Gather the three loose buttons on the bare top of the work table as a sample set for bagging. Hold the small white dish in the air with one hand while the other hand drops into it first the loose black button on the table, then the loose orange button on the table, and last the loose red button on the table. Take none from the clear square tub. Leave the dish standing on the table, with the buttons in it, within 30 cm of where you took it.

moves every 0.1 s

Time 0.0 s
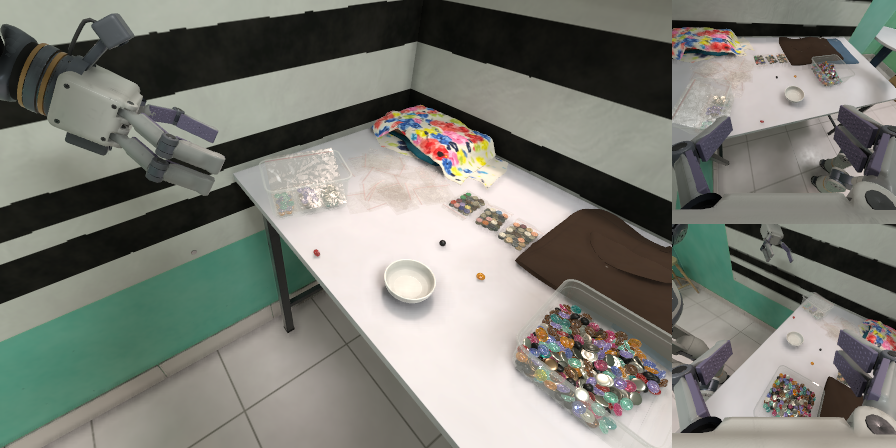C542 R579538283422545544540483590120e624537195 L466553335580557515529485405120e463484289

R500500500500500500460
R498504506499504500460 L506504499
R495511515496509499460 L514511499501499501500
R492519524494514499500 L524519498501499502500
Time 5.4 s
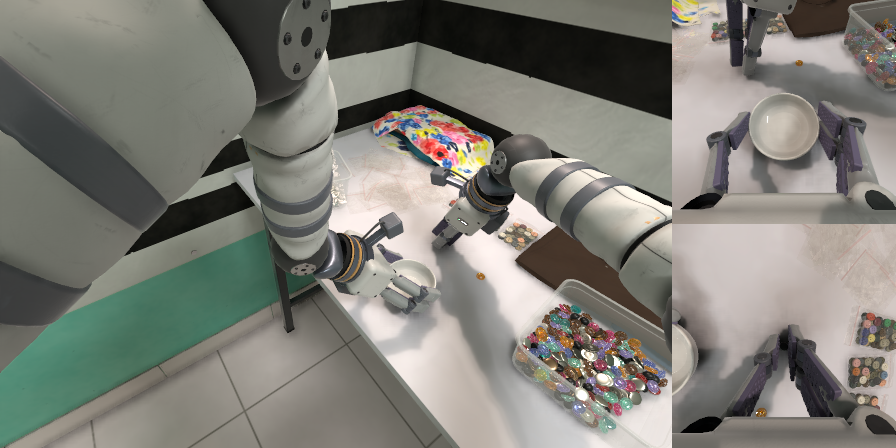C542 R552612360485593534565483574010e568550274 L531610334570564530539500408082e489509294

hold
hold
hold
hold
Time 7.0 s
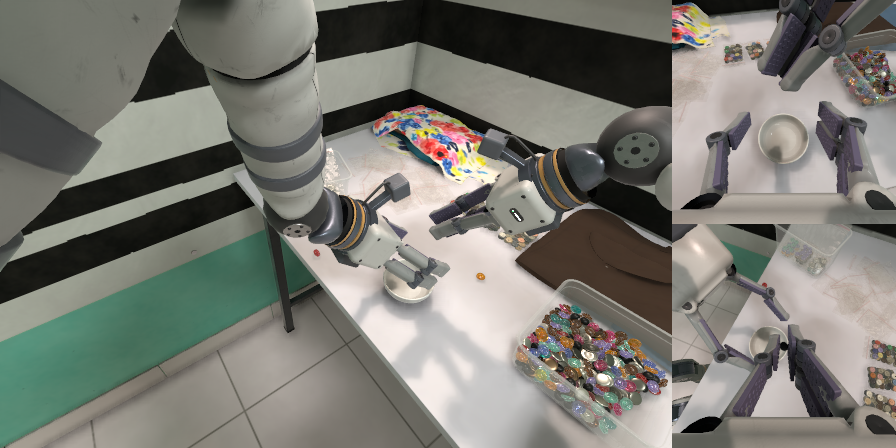C542 R540583335447575539555496583009e603548254 L531594334570565530539500408083e485496288

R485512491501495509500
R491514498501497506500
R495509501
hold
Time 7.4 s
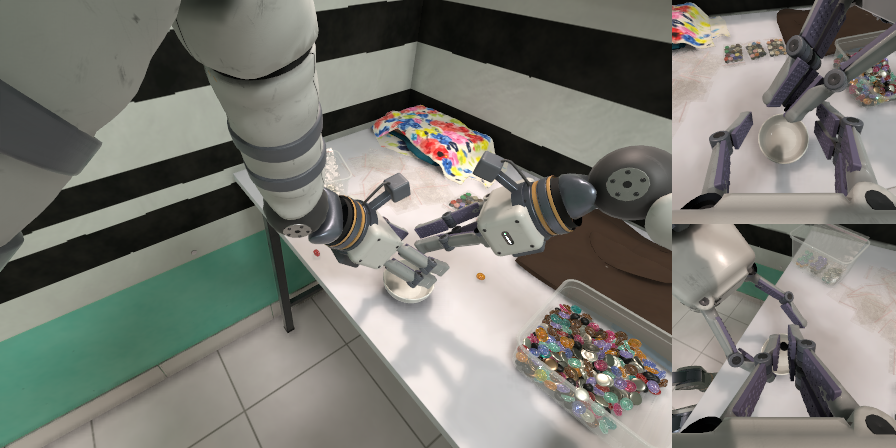C542 R535587332438569537551500586009e603554252 L531595333570565530539500408079e485496288

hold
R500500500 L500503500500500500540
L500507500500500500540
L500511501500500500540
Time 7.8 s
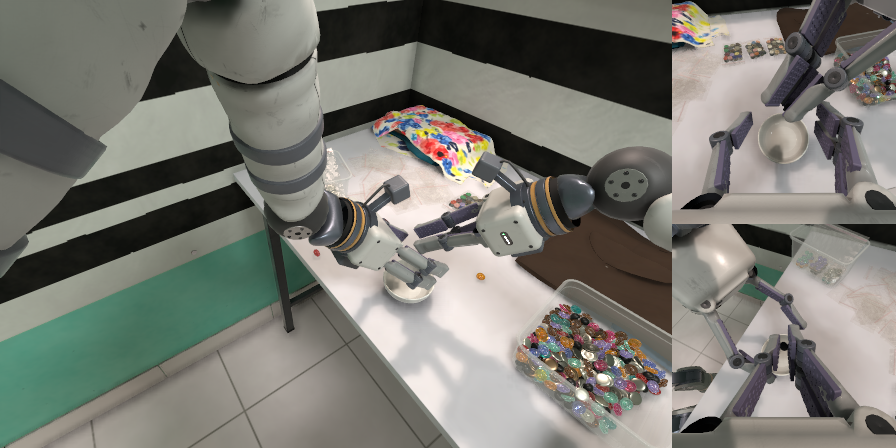C542 R535587333438569537552500586009e603553252 L531596334570565530539500408079e486497289

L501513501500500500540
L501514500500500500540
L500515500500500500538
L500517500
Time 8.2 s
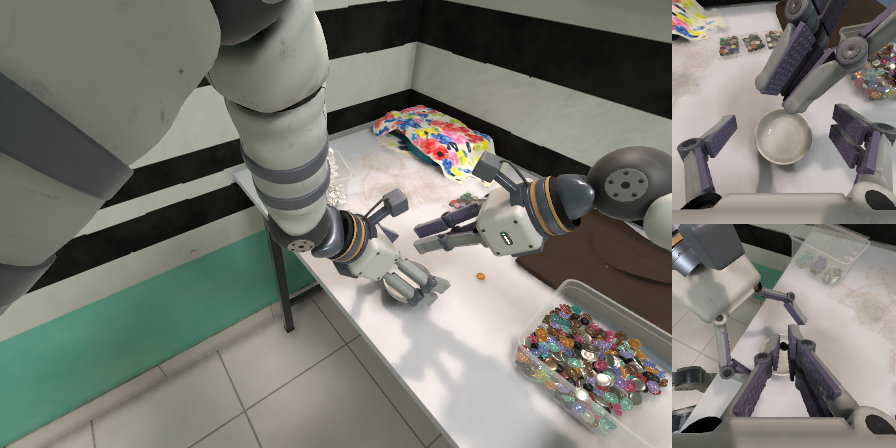C542 R535587333438569537552500586009e603553252 L531601334570565530539500408120e488502291

L500518501
L500516500
L500514500
L500512500
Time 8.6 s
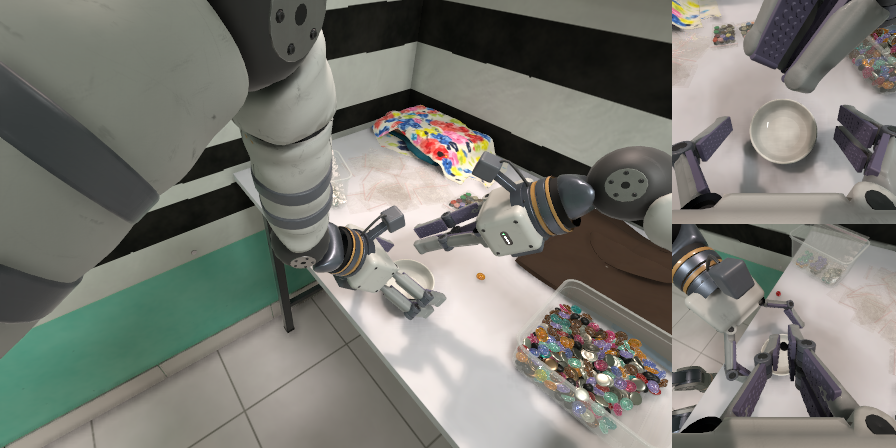C542 R535587333438569537552500586009e603553252 L531608334570565530539500408120e489507293

L500511500
L499507500
hold
L500500500
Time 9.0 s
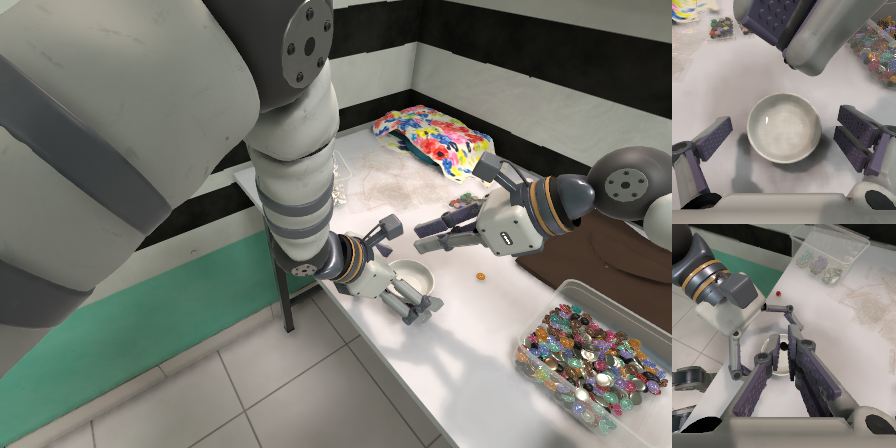C542 R535587333438569537552500586009e603553252 L531611334570565530539500408120e490510294

hold
hold
L500500500500500500460
hold
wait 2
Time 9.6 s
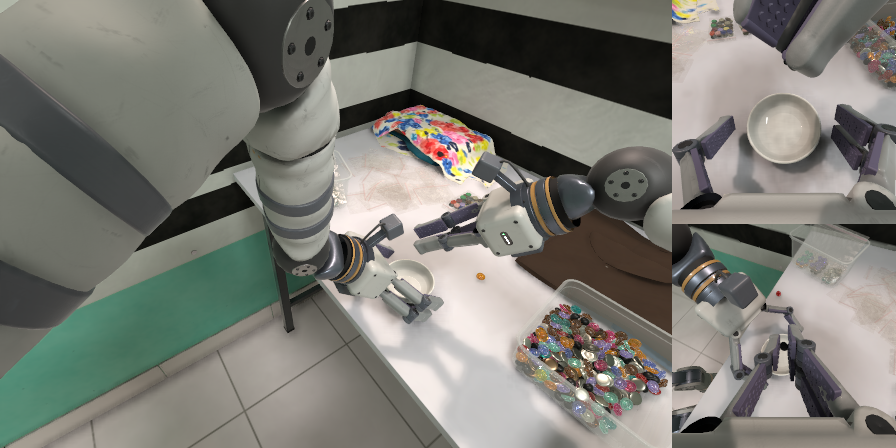C542 R535587333438569537552500586009e603554252 L531611334570565530539500408107e490510294

hold
hold
hold
L500500500500500500497
hold
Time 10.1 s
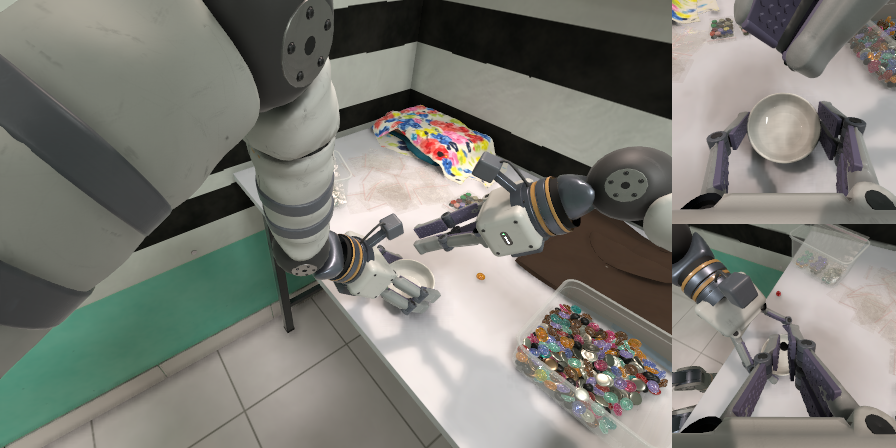C542 R535587333438569537552500586009e603554252 L531611334570565530539500408082e490510294

hold
hold
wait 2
L500495499
L501490499
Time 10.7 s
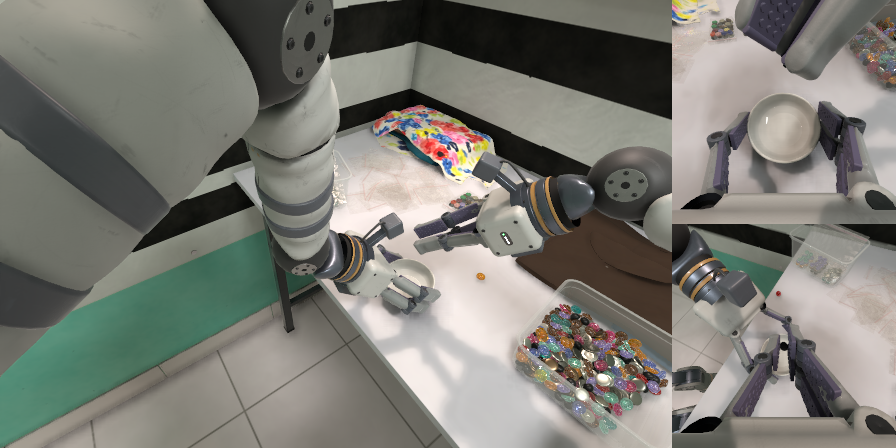C542 R535587332438569537552500586009e603553252 L531610334570565530539500408082e490509294

L501485498e497487495
L501482498e496484494
L501480498e495482493
L502479499e488481497
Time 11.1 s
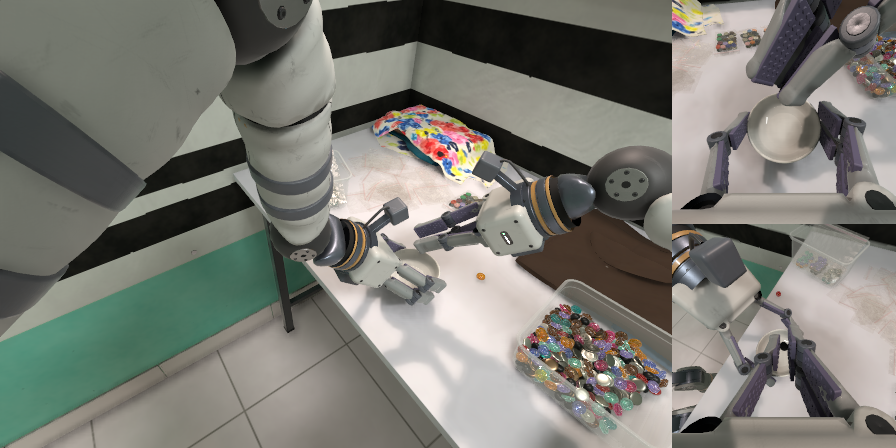C542 R535587332438569537552500586009e603553252 L532602333570565530539500408082e489503291

L501482499e485483500
L501483499e487485499
L501487498e492490498
L501490498
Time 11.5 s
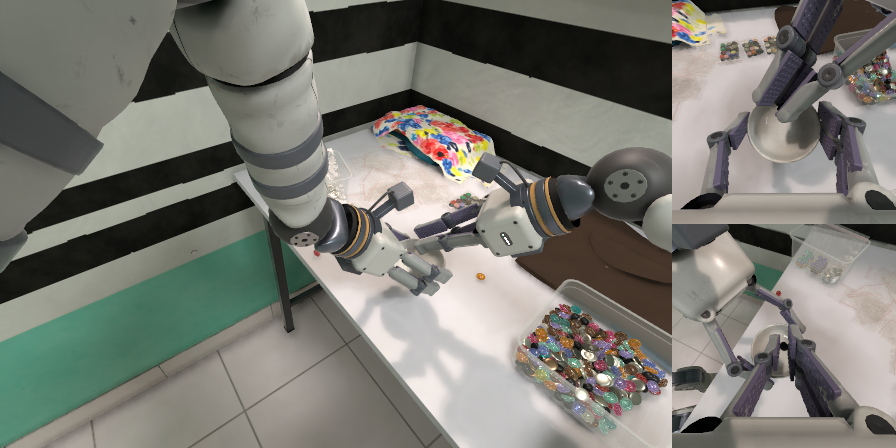C542 R535587333438569537552500586009e603554252 L532596332570565530539500408082e484497290

L500493500
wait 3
R500500500500500500516
hold
hold
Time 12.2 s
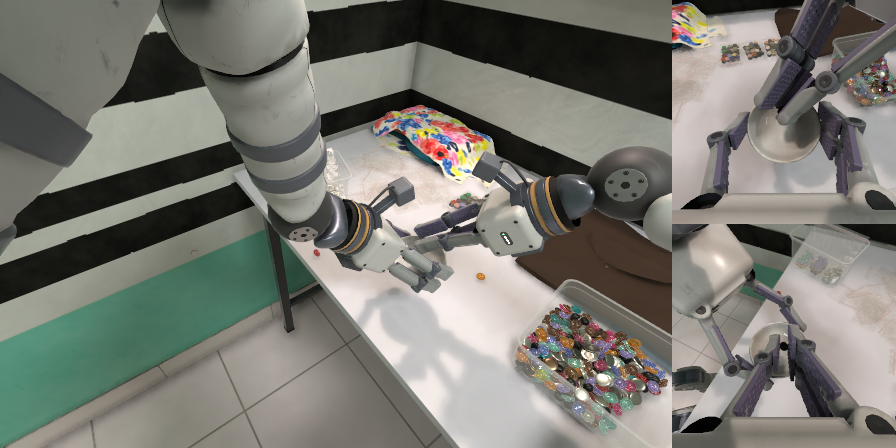C542 R535587333438569537552500586009e603554252 L532595332570565530539500408082e483496290

hold
hold
hold
hold
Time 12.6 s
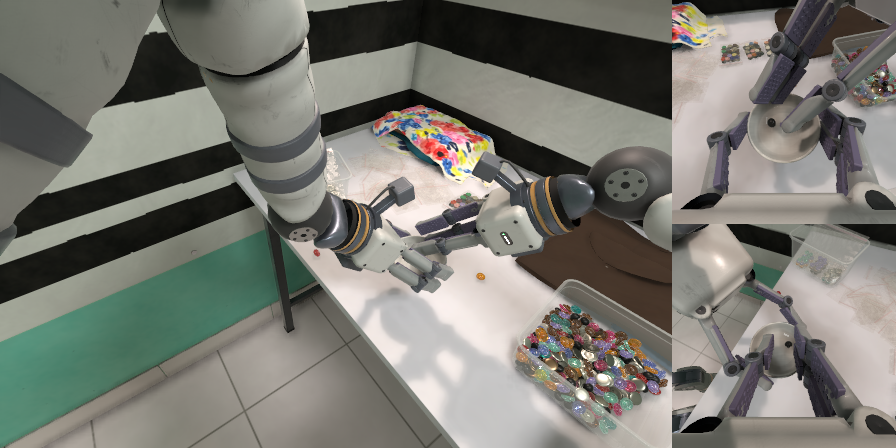C542 R535587333438569537552500586025e603554252 L532595332570565530539500408082e483496290

hold
R504493498498500497500
R509486497496500493500
R518487499493500488500
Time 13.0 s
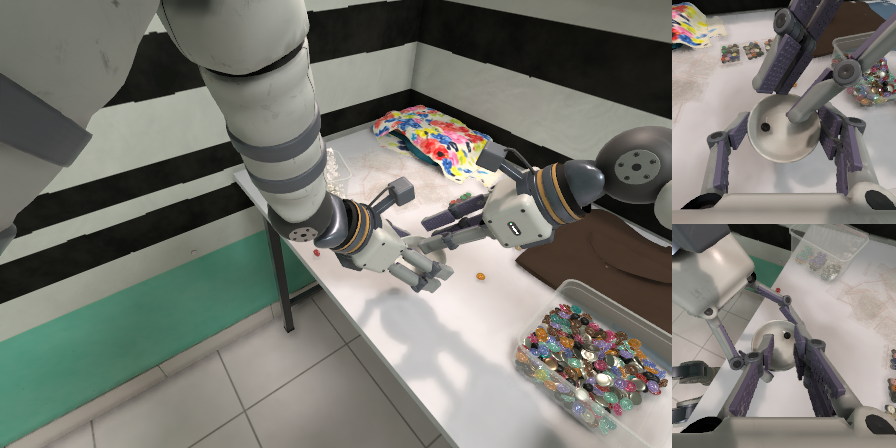C542 R538584332443574535552500586025e603550253 L532595332570565530539500408082e483496290

R526496502491500485500
R532507507490500483500
R533517511490500483500
R533525513490499483500
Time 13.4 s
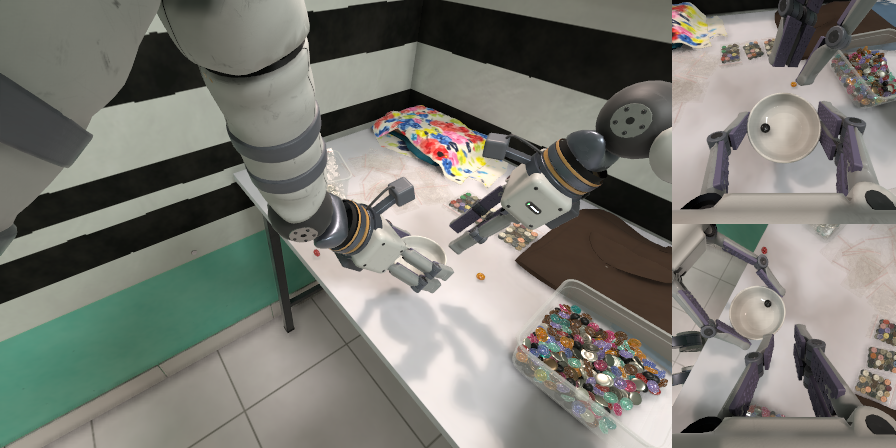C542 R550588335461589523551501586025e599543259 L532595332570565530539500408082e483496290

R532528513490499482500
R528529511490500482500
R523527509490500482500
R518524507491500482500
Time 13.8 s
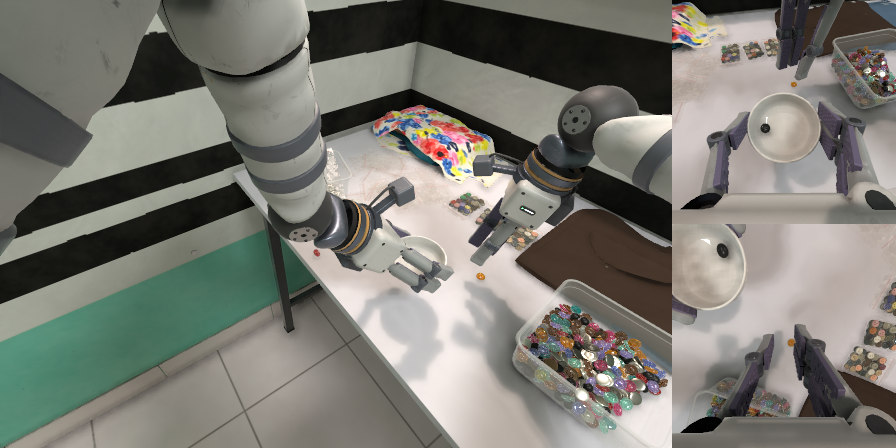C542 R561599339483598509551501586025e588541267 L532595332570565530539500408082e483496290

R514521505491500482500
R510518503493500486500
R505514501496500491500
R503508500499500495500
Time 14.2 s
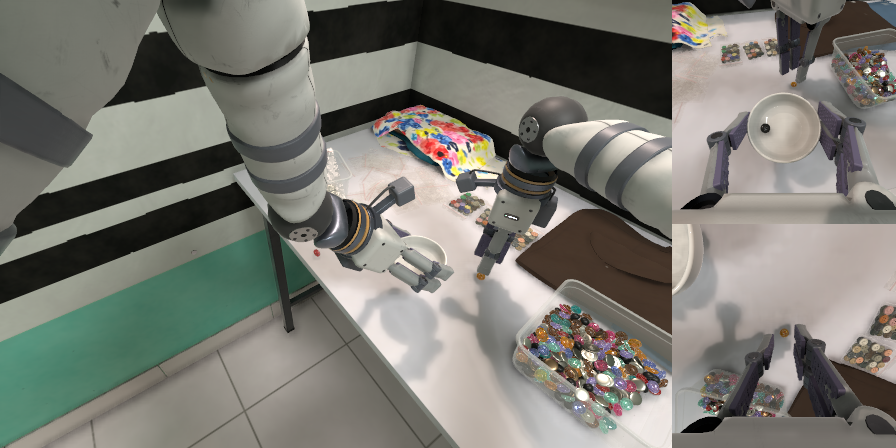C542 R564605340499600500551501586025e574542273 L532595332570565530539500408082e483496290

R501504501
R500501501
R499501500500500500500
R500500500
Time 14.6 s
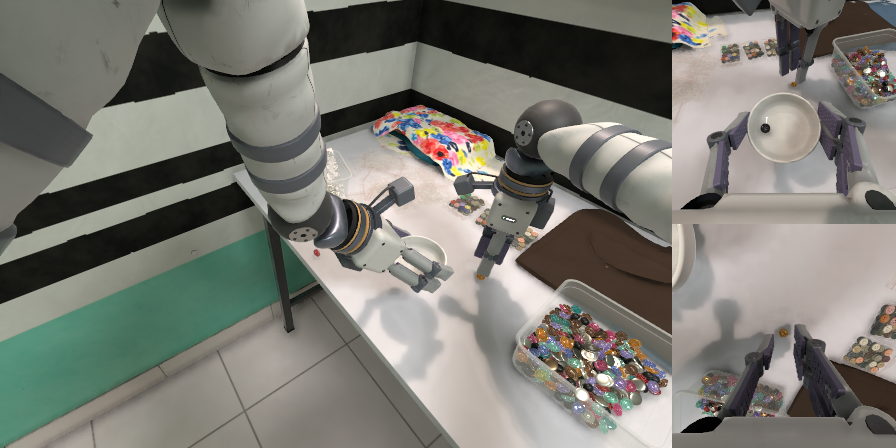C542 R565606340500600500551500586025e573542273 L532595332570565530539500408082e483496290

hold
hold
R499507500
R500514499
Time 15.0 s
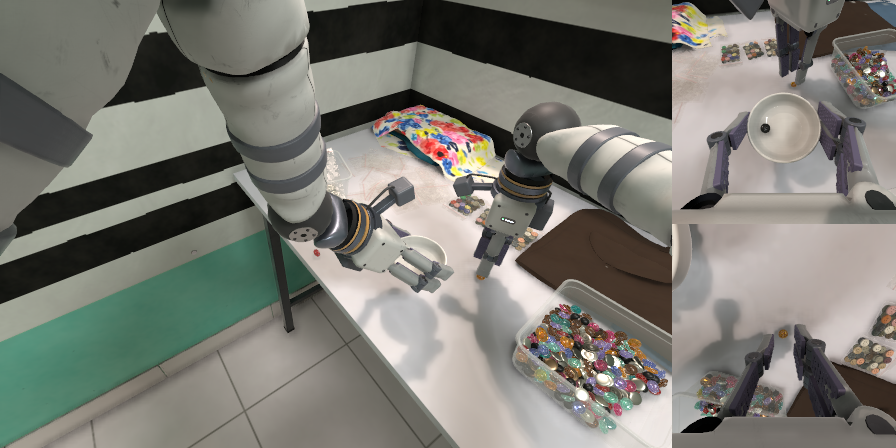C542 R564607340500600500551500586025e573542273 L532595332570565530539500408082e483496290

R500517499
R501514499
R500512500
R500509500
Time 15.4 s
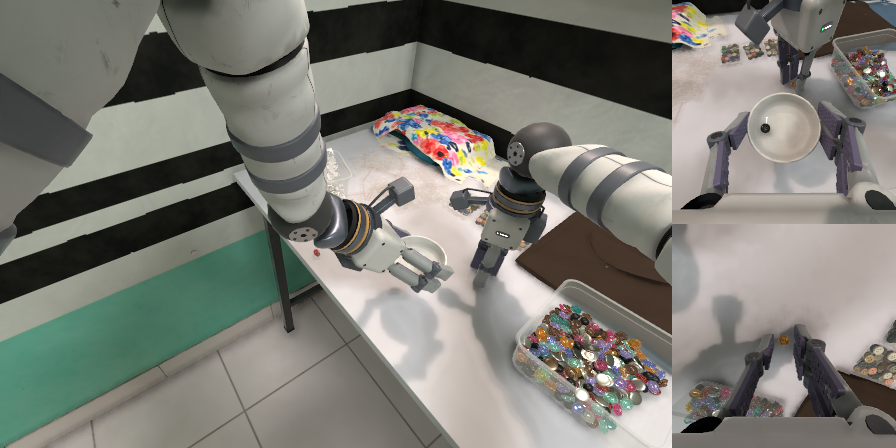C542 R565613340500600500551500586025e572546273 L532595332570565530539500408082e483496290

R499505500
hold
hold
R500502500500500500486
hold
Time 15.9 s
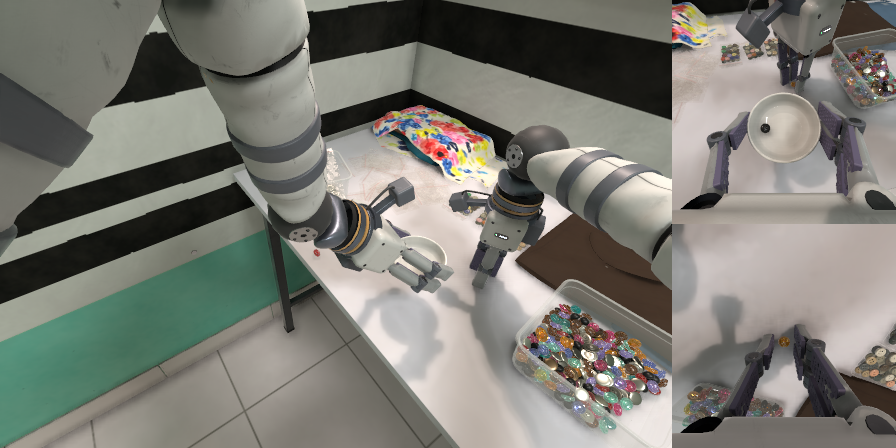C542 R565613340500600500551500586025e572546273 L532595332570565530539500408082e483496290

hold
hold
hold
R500501500500500500497
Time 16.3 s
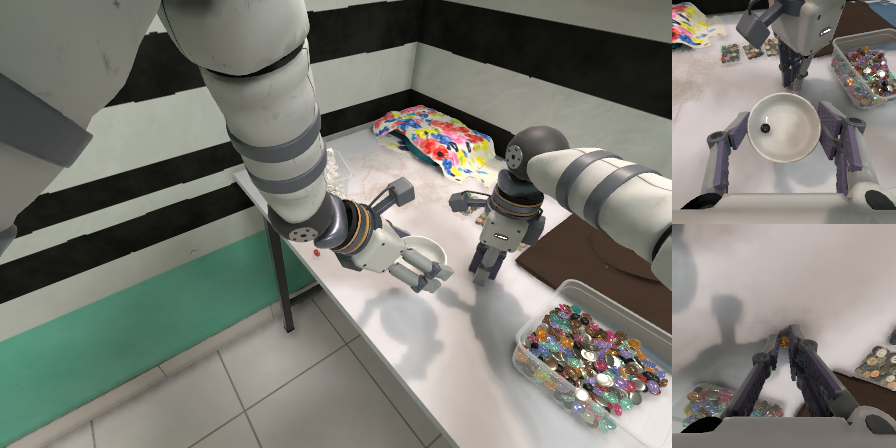C542 R564614340500600500551500586012e572546273 L532595332570565530539500408082e483496290

hold
hold
R499492500502500503496
R497482500504500507509
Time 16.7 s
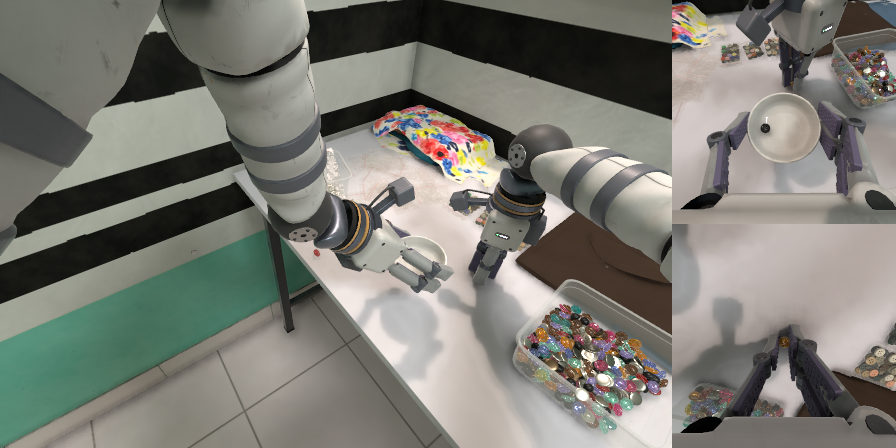C542 R564612339498600502551500586011e573546272 L532595332570565530539500408082e483496290

R494472499507500512490
R489467497509500516500
R483462494509500518500
R477460491509500518500
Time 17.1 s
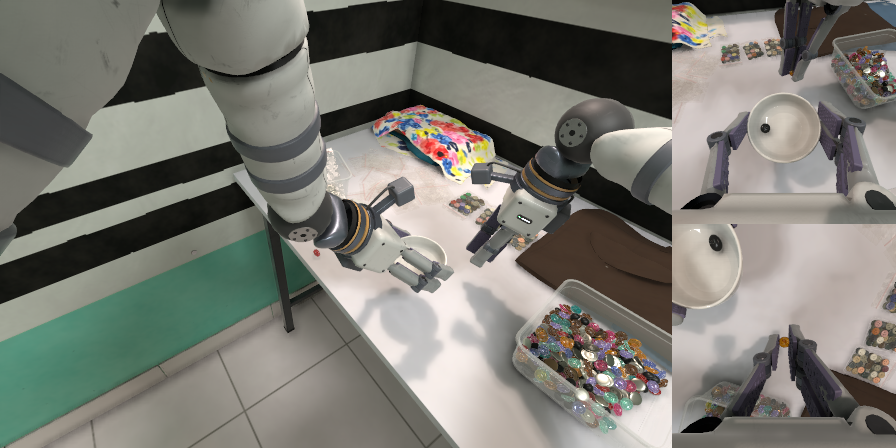C542 R559598338478596514551499586011e589542266 L532595332570565530539500408082e483496290

R470460488510500518510
R466463486510500518500e527504479
R464470486509500518500
R464478488509500518497
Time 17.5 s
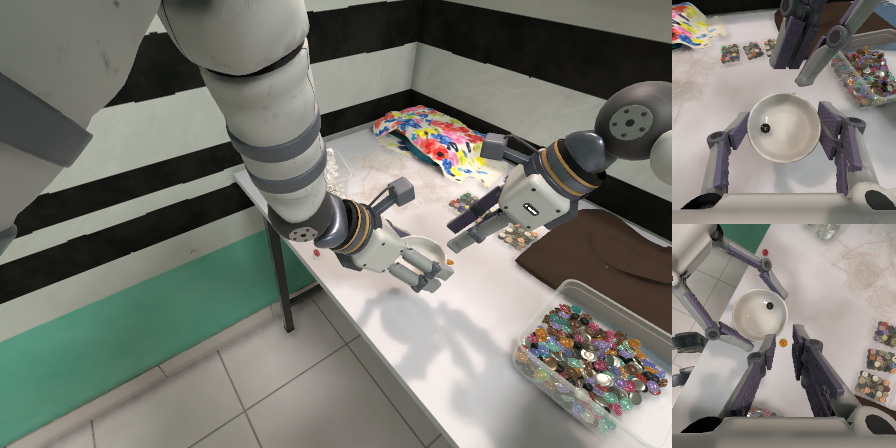C542 R545585333456586527551499586021e600543258 L532595332570565530539500408082e483496290

R467491492509499519490
R473503497509499518500
R482511501507500514500
R489512503505500509500
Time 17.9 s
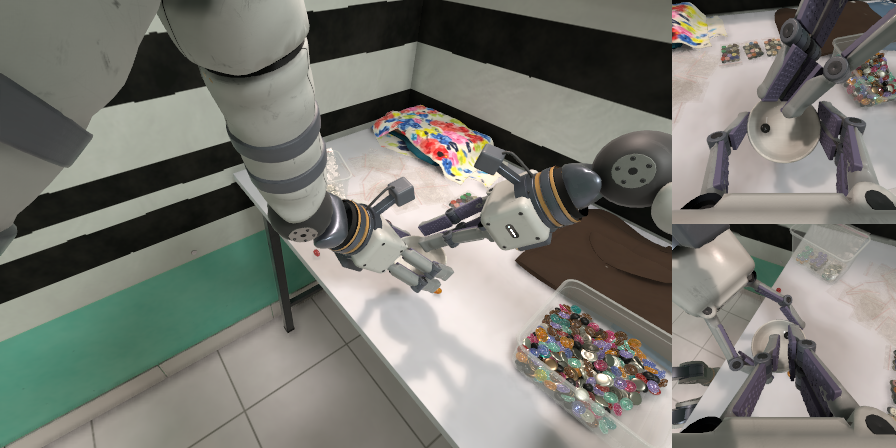C542 R536586332440571536551500586010e603551253 L532595332570565530539500408082e483496290

R495507502
hold
hold
R500501500
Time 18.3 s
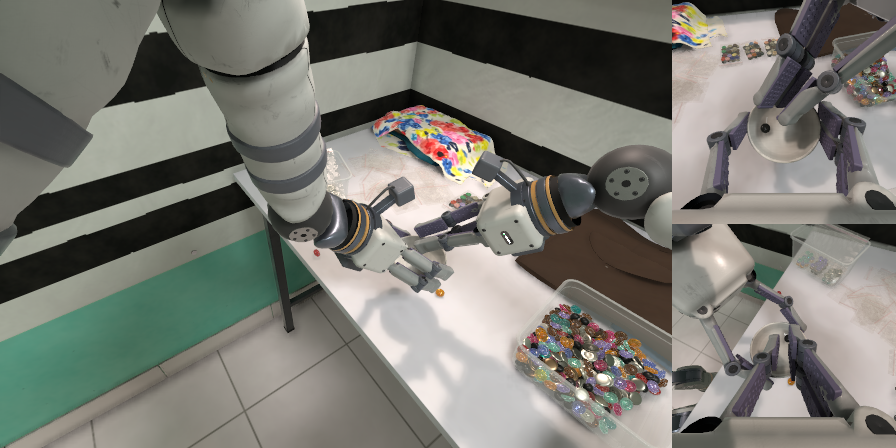C542 R535587332438570537551500586011e603553252 L532595332570565530539500408082e483496290

hold
hold
hold
R503493498498500497515 L492500503
R506485497496500493500 L484500507
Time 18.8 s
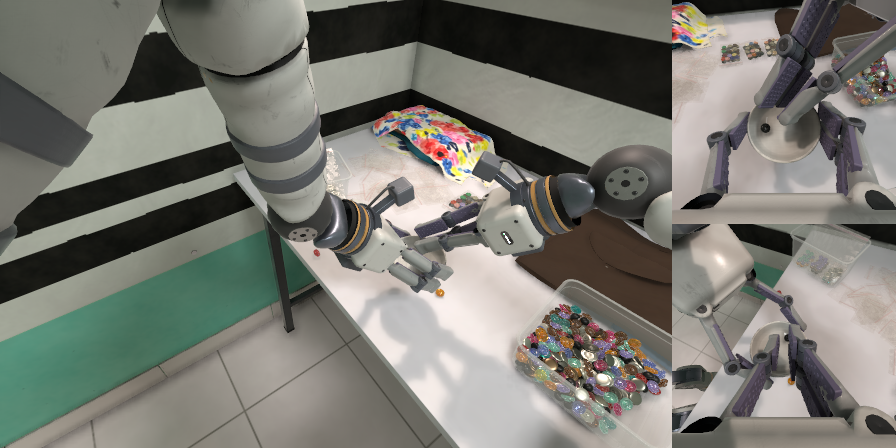C542 R535587332439571536551500586011e603552253 L531595333570565530539500408082e483496290

R510479496493500488500 L477500510
R512481495491501485500 L475500511
R514498498490501483500 L474500511
R514519501489501483500 L475500511
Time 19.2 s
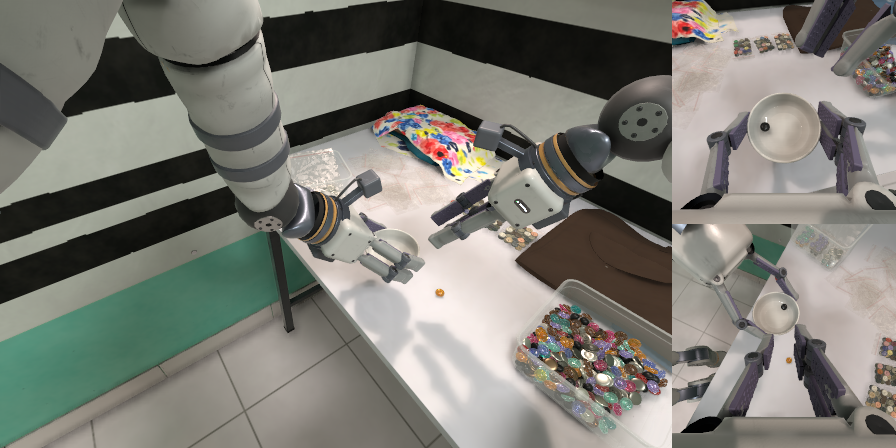C542 R540581331454584528552500585026e601542257 L522595337570564530539500408082e476496294

R511533503489500483500 L479501509
R508536503490500483500 L484501507
R505535501490500482500 L491500504e491500504
R503532500490501482500
